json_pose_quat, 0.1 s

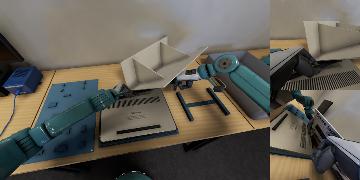R 550 -188 97, 4 13 -99, 31 94 14, 0, tips 21 44 80, 17 48 124, 6 44 75. L 546 39 49, 20 -66 -72, -94 -34 5, 1, tips 17 -35 124, 16 -57 125, 7 -45 62. Base. Camera 179 3 529, 63 3 -77, 4 -100 0
{"right": {"position": [0.550, -0.188, 0.097], "rotation": [0.012, 0.157, 0.985, 0.068], "gripper": 0.000, "thumb": [0.021, 0.044, 0.080], "index": [0.017, 0.048, 0.124], "middle": [0.006, 0.044, 0.075]}, "left": {"position": [0.546, 0.039, 0.049], "rotation": [0.233, 0.765, -0.527, 0.289], "gripper": 0.001, "thumb": [0.017, -0.035, 0.124], "index": [0.016, -0.057, 0.125], "middle": [0.007, -0.045, 0.062]}, "base": [0.000, 0.000, 0.000]}

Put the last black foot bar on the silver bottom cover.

{"right": {"thumb": [0.021, 0.044, 0.081], "index": [0.017, 0.047, 0.125]}, "left": {"position": [0.549, 0.039, 0.049], "rotation": [0.232, 0.764, -0.527, 0.290], "gripper": 0.000, "thumb": [0.018, -0.045, 0.121], "index": [0.017, -0.048, 0.122], "middle": [0.006, -0.045, 0.062]}}
